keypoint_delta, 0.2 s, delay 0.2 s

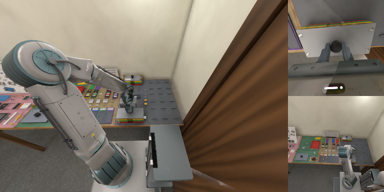R -105 603 403, -1 100 0, 100 1 2, 29. Base. Head -91 47. Camera 704, 0 74 68, 100 0 0

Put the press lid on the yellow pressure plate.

R500506499506501501494501501 B500500500 E501500
